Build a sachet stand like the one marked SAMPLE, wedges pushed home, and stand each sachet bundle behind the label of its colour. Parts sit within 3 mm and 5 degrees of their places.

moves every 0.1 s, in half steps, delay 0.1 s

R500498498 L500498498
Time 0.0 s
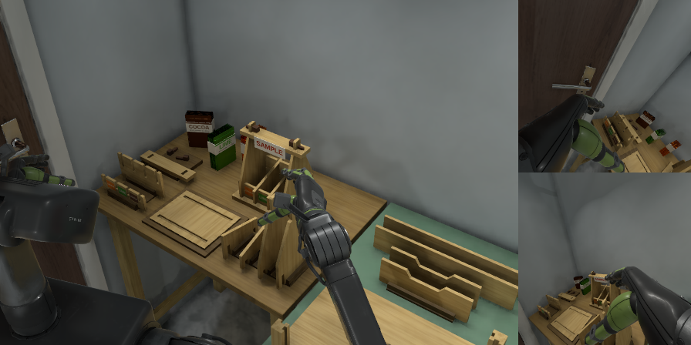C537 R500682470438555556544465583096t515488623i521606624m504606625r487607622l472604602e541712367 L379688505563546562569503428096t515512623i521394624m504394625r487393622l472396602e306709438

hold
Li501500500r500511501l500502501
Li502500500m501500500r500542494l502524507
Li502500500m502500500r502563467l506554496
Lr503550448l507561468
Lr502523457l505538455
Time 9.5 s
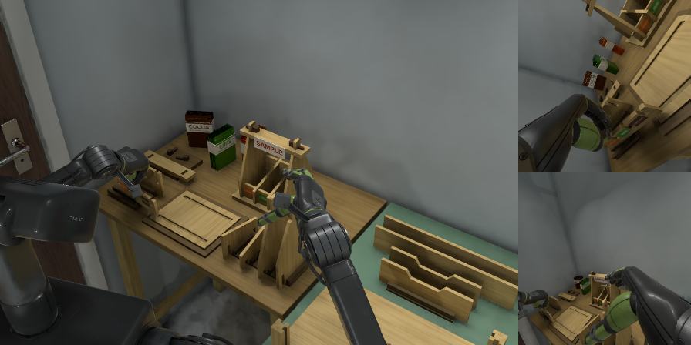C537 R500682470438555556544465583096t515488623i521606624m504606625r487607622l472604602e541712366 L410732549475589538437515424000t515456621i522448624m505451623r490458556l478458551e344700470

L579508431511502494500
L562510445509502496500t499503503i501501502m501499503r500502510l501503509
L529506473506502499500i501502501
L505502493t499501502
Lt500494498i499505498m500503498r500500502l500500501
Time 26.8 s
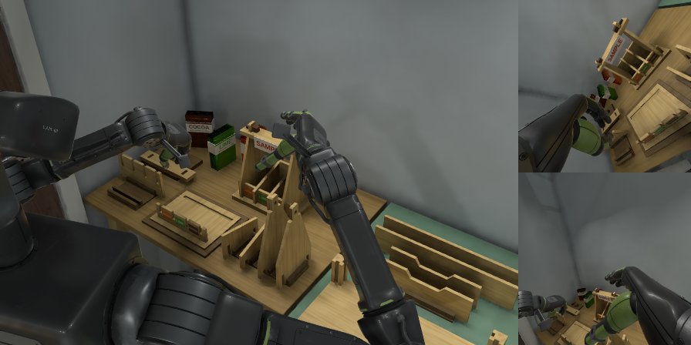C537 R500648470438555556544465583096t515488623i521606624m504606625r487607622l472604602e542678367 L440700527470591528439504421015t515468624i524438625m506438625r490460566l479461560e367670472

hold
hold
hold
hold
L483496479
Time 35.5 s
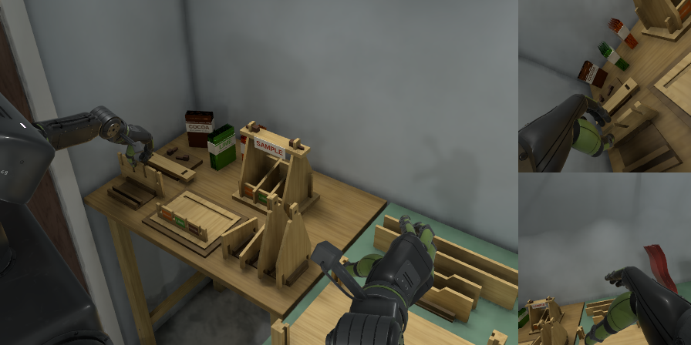C537 R535647398482555581584465542096t515488623i521606624m504606625r487607622l472604602e510677289 L406734575481597515438500421020t515470624i524436625m506435626r490460566l479461560e362662489

L500512498
L502504498
hold
hold
hold
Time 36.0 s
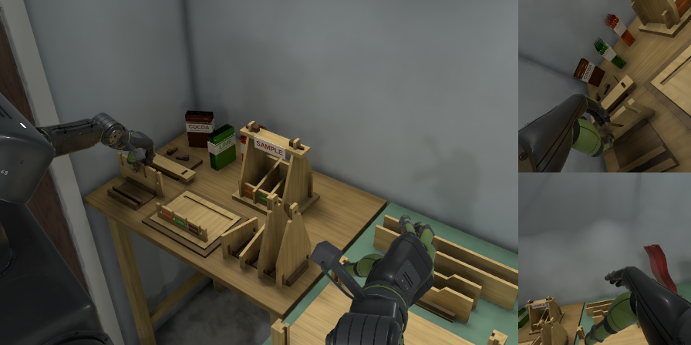C537 R535647398482555581584465542096t515488623i521606624m504606625r487607622l472604602e510677289 L406738575481597515438500421020t515470624i524436625m506435626r490460566l479461560e363664488

Lt500497501i500504501m500506500
Li500504501
Lt500496501i500506500m500506500
Lt500495500i500508500m500506500
Lt500494500i500507500m500506500
Lt500494499i500507499m500506499
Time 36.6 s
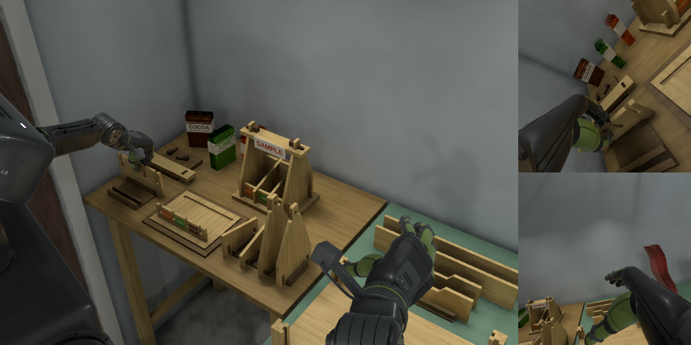C537 R535647398482555581584465542096t515488623i521606624m504606625r487607622l472604602e510677289 L406738575481597516438500421007t515465625i524444626m506444626r490460566l479461560e363664489

Lt500495498m500502498
Lt501486495i498507497m500505497r500500498l500500498
Lt502477491i497511495m499509495r500500497
Lt503476490i497512495m499510495l501500497
Li497513495m499510495r500500497
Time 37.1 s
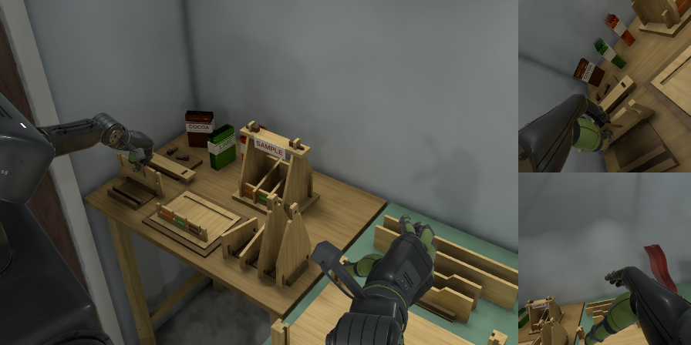C537 R535647398482555581584465542096t515488623i521606624m504606625r487607622l472604602e510677289 L406738575481597516438500421003t515464624i524446626m506446625r491460564l479461558e363664489

Lr500500497l501499497
hold
Lr499500497l500500498
L499488496l500500498
L499476496r500499497l500500498
L498466498
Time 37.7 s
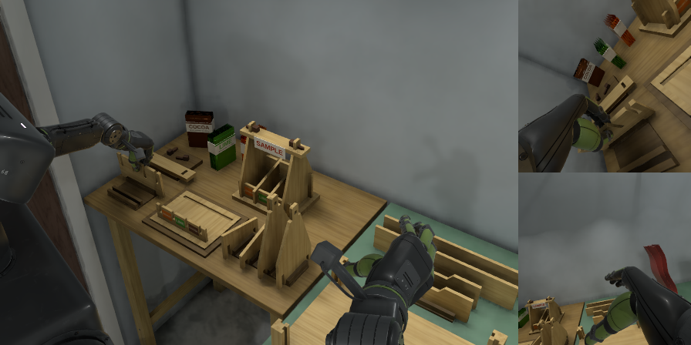C537 R535647398482555581584465542096t515488623i521606624m504606625r487607622l472604602e510677289 L406738575481597516438500421002t515463624i525446626m506446625r490460559l479460554e363664488

L500462498i496513494r500499498l500499498
L500468498
L501482496
L501492496r499499499l500499499
hold
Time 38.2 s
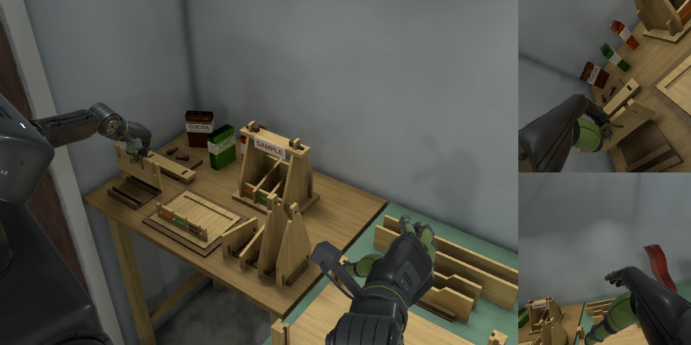C537 R535647398482555582584465542096t515488623i521606624m504606625r487607622l472604602e510677289 L406731575481597516438500421002t515463624i524446626m506445625r490459557l479459551e360661489

L500496498
hold
hold
L508482490507500496500
L522470479513500493500
L541466464515500493500
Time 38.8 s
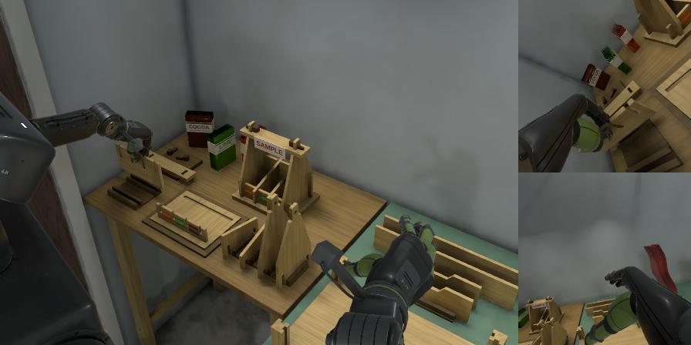C537 R535647398482555581584465542096t515488623i521606624m504606625r487607622l472604602e510677289 L408728574482597519438504421002t515463624i524446626m506445625r490458556l478458551e359660488

L561472450515500493500
L573480443515500493500
L577488442515500493500
L577494442513500493500
L575498442511500494500
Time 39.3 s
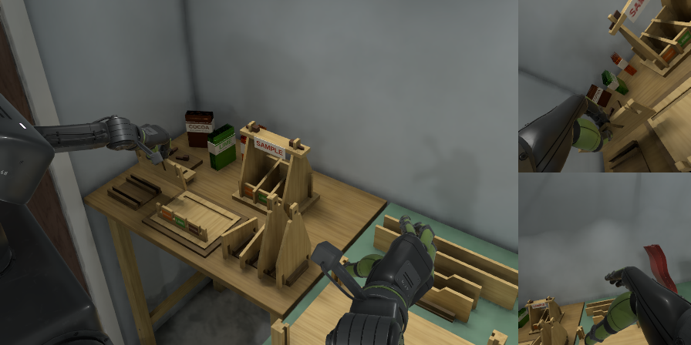C537 R535647398482555581584465542096t515488623i521606624m504606625r487607622l472604602e510677289 L426723561489594532439519423002t515463624i524446626m506445625r490458556l478458551e354659487

L575504440511500494500
L573510443513500493500
L573518443515500493500e536542496
L570526446515502493500
L552532458515502493500
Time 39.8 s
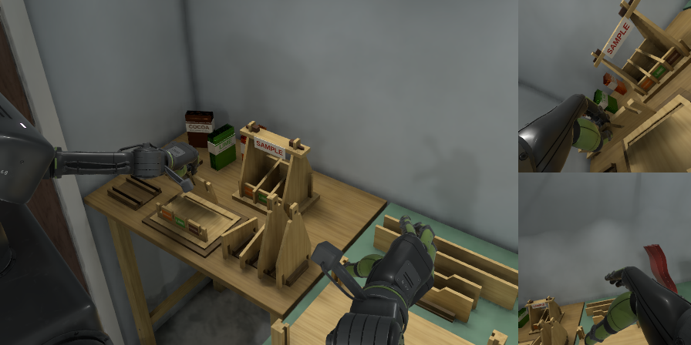C537 R535647398482555581584465542096t515488623i521606624m504606625r487607622l472604602e510677289 L446726546495590543441532426002t515463624i524446626m506445625r490458556l478458551e361668486

L531536473513500493500
L513522487509500494500
L503506495
hold
hold
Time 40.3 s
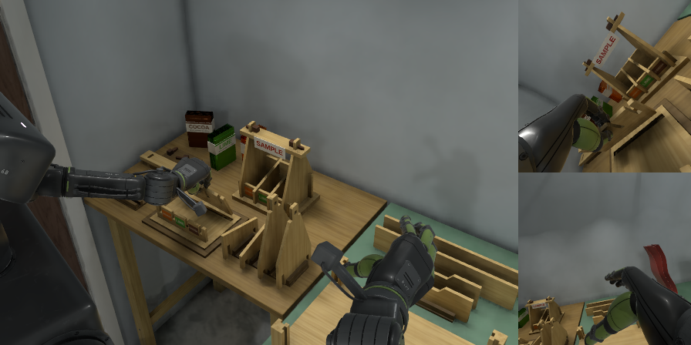C537 R535647398482555582584465542096t515488623i521606624m504606625r487607622l472604602e510677289 L452732542499587550442540429002t515463624i524446626m506445625r490458556l478458551e366677484

hold
hold
L498498498
hold
L498498500
L498498500
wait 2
L497506497
L494512493502502498500
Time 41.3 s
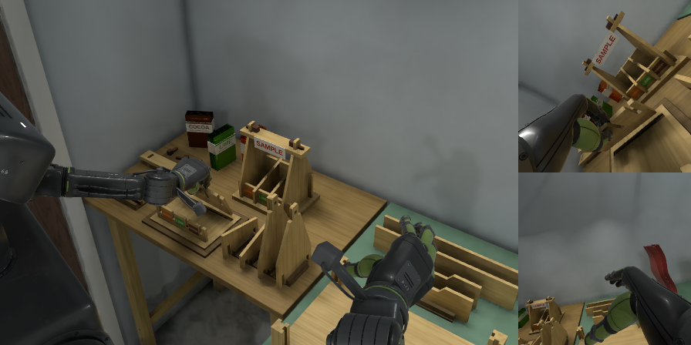C537 R535647398482555582584465542096t515488623i521606624m504606625r487607622l472604602e510677289 L452733542499587549442540429002t515463624i524446626m506445625r490458556l478458551e366677484

L495510495
L497504497
L500502498
L500506498
L497506495
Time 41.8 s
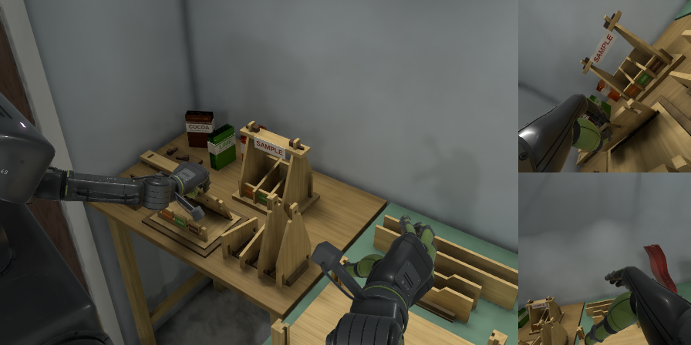C537 R535647398482555582584465542096t515488623i521606624m504606625r487607622l472604602e510677289 L451735541501587550442541430002t515463624i524446626m506445625r490458556l478458551e366678483

L496504491
L498500492
L505498495
L505500497498500498500
L502502500497500497500
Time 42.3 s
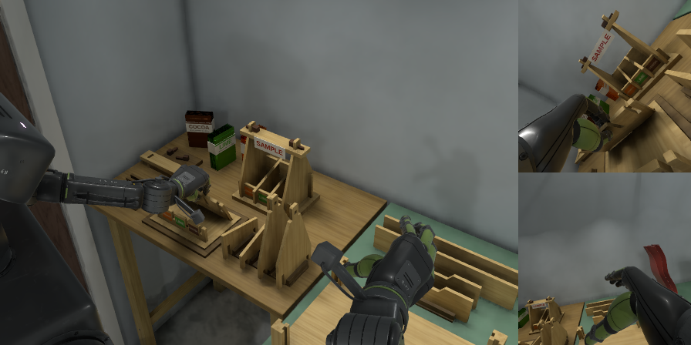C537 R535647398482555582584465542096t515488623i521606624m504606625r487607622l472604602e510677289 L452737540501587550442541430002t515463624i524446626m506445625r490458556l478458551e366679483

L498502500497500495500
L495502497
L493502495497500497500
hold
L498500500496500501500
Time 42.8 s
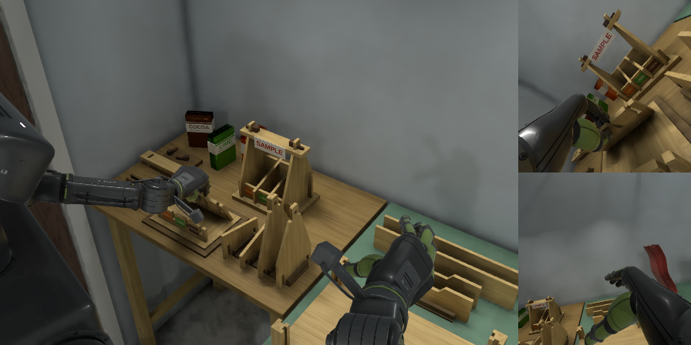C537 R535647398482555582584465542096t515488623i521606624m504606625r487607622l472604602e510677289 L451738540503588548443541428002t515463624i524446626m506445625r490458556l478458551e365679482

L501500504493500504500
L506498511486500509500
L512496516479500515500
L513496520476500520500
L515496521474500522500
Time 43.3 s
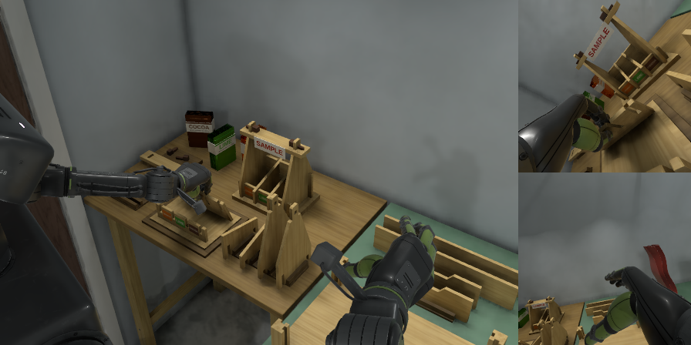C537 R535647398482555582584465542096t515488623i521606624m504606625r487607622l472604602e510677289 L452738542498592538441530425002t515463624i524446626m506446625r490458556l478458551e368677484

L513498520474500520500
L510500516477500517500e550484513
L506500509486500509500
L500500502495500503500
hold
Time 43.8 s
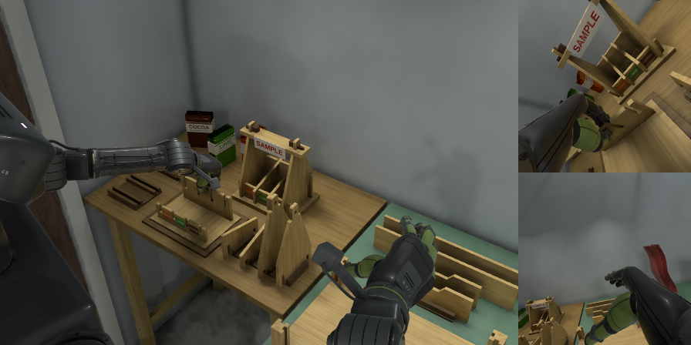C537 R536647398482555582584465542096t515488623i521606624m504606625r487607622l472604602e510677289 L456738546483597519438504422002t515463624i524446626m506445625r490458556l478458551e380673488

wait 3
Lt501488497i499507498m500505498r500499500
Lt501500500i500501500m500501500r500500499
Lt500502500i500498500m500498500r500501500
Lt500504500i500496500m500496500r500501500
Lt500505500i500490500m500493500r500501502l500501501
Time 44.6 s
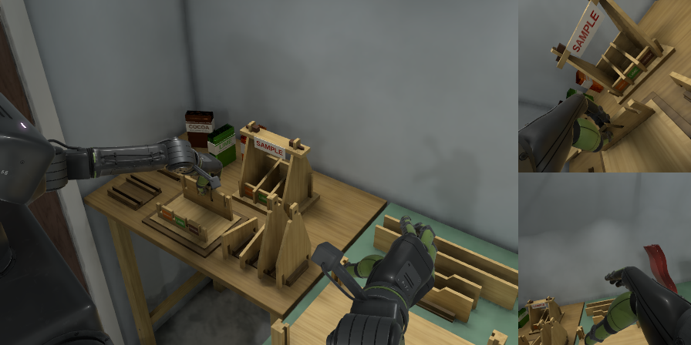C537 R535647398482555582584465542096t515488623i521606624m504606625r487607622l472604602e510677289 L456738546482597519438504422006t515465625i524445626m506445625r490458556l478458551e380673488

Lt500505500i500492500m500494500r500499504l500501503
Lt500501500i500496500r500501505l501503504
Ll501501505
Li500501499r500501506
Ll501500503
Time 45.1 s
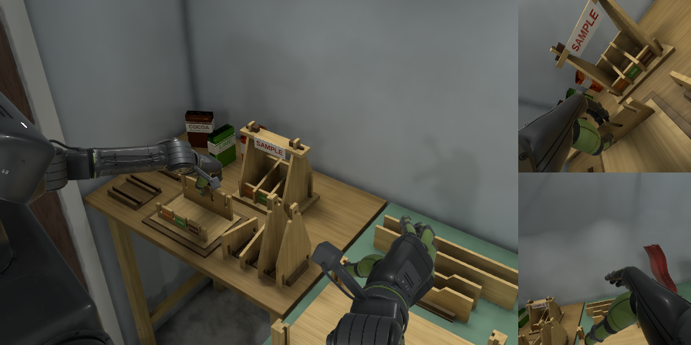C537 R535647398482555582584465542096t515488623i521606624m504606625r487607622l472604602e510677289 L455738546482597519438504422017t515469625i524437626m506438625r490460561l479461555e380673488

L502486498l500500502
L505464493l500500502
L508448488r500500501l500500502
L509442486
L506454490
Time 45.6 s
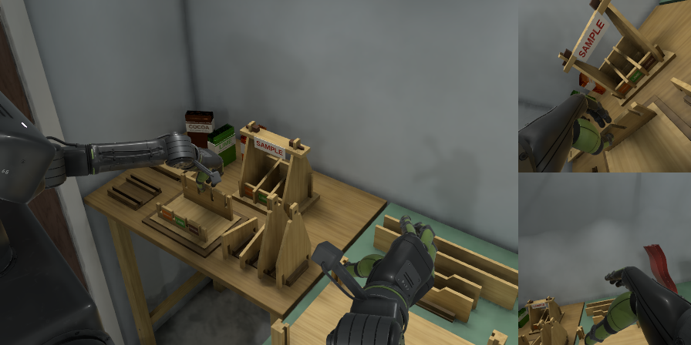C537 R535647398482555582584465542096t515488623i521606624m504606625r487607622l472604602e510677289 L457732545482597519438504422016t515469625i524437625m506437625r490460566l478461559e379671489

L503476495
L502492498
hold
hold
hold
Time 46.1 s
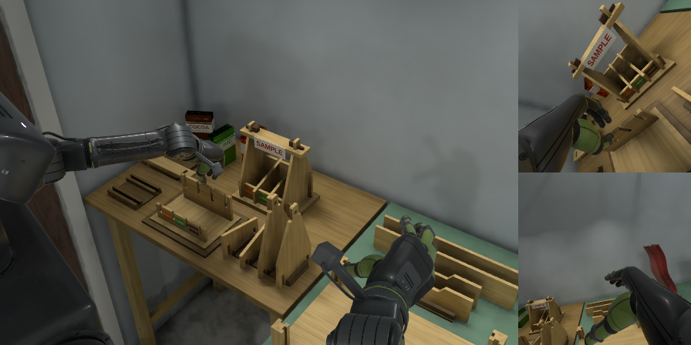C537 R535647398482555582584465542096t515488623i521606624m504606625r487607622l472604602e510677289 L458726544482597519438504422016t515469625i524437625m506437625r490460566l479461560e379669489

L497492497500508498500t500502500i500498500m500498500
L499486496499518496500
L500482492499526496500
L501480487499532496500
L506480480499536496500
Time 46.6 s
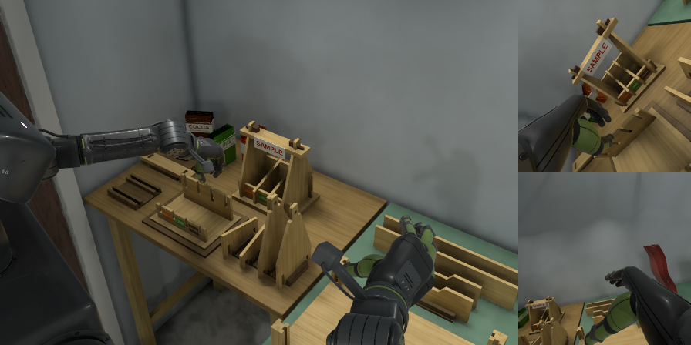C537 R535647398482555582584465542096t515488623i521606624m504606625r487607622l472604602e510677289 L458723543487597521427505432020t514471625i524436625m506436625r490460566l479461560e376668490

L509482475497538497500
L512486471497538497500
L515488468499538496500
L517490464500536498500
L520492461500536500500
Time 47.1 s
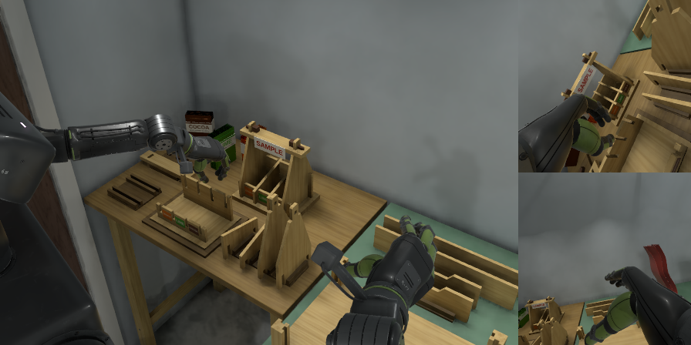C537 R535647398482555582584465542096t515488623i521606624m504606625r487607622l472604602e510677289 L462720536498597522408507461020t514471625i524435625m506436625r490460566l479461560e370664490

L522494458500538500500e503490503
L521498456500538500500
L521500456500538500500
L521502456498538502500
L522506458498538502500
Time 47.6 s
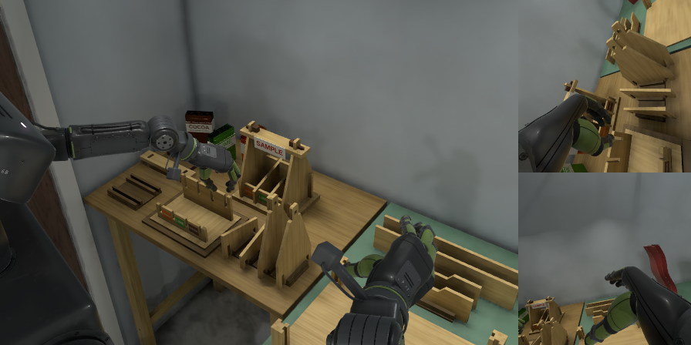C537 R535647398482555582584465542096t515488623i521606624m504606625r487607622l472604602e510677289 L468720524506597522400507495020t514471625i524435625m506436625r490460566l479461560e370663491

L522510458500538502500
L518514461501538504500
L517516466499536504500
L516518470499536504500
L514522472499538504500
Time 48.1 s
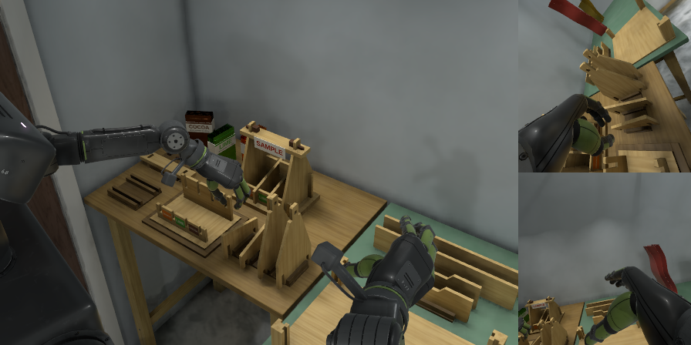C537 R535647398482555582584465542096t515488623i521606624m504606625r487607622l472604602e510677289 L474723514510598519405504530020t514471625i524435625m506436625r490460566l479461560e376666490

L509526477499538504500
L506526482497536505500
L504522491499530504500
L503518495499524504500
L500510498
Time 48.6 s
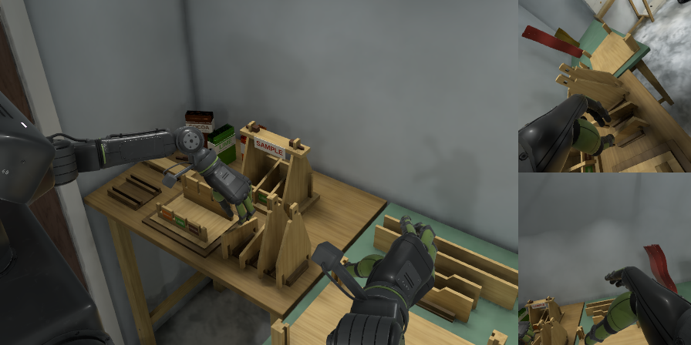C537 R535647398482555582584465542096t515488623i521606624m504606625r487607622l472604602e510677289 L477730510511598514419501558020t514471625i524435625m506436625r490460566l479461560e386670489

L498502498500504502500
hold
hold
hold
L496514501500502498500
L495530503
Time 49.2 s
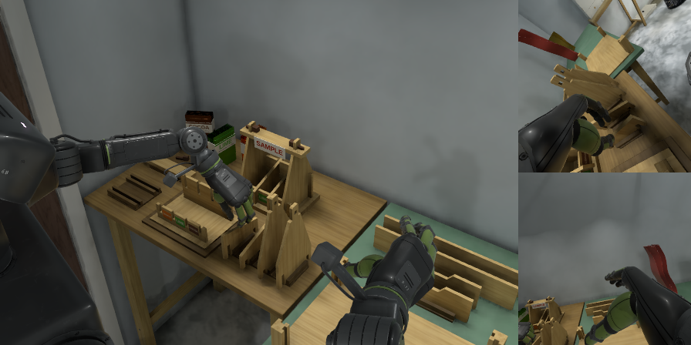C537 R535647398482555582584465542096t515488623i521606624m504606625r487607622l472604602e510677289 L476732510510599514421500561020t514471625i524435625m506436625r490460566l479461560e388671489

L497538503
L501536504
L503534503
L503530503
L500518502500502500500
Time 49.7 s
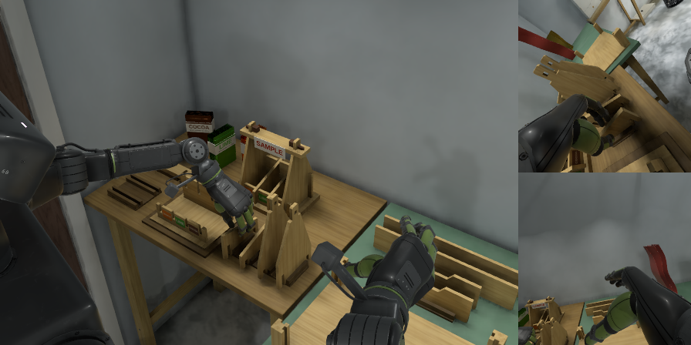C537 R535647398482555582584465542096t515488623i521606624m504606625r487607622l472604602e510677289 L476741511511598513421501562020t514471625i524435625m506436625r490460566l479461560e391675487

hold
L498498500500500500500
hold
hold
hold
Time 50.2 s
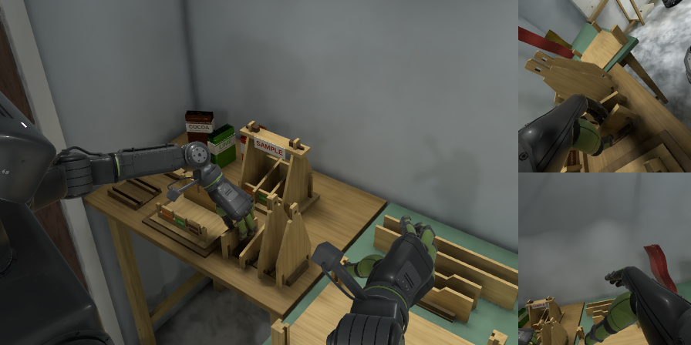C537 R535647398482555582584465542096t515488623i521606624m504606625r487607622l472604602e510677289 L477744512511599513422501562020t514471625i524435625m506436625r490460566l479461560e393676486

L500498498t501494500i500504500m500505500
hold
Lt500494500i500504500m500505500
Lt500495500i500504500m500505500
Lt500495500i500504500m500505500
Lt500495500i500504500m500505500
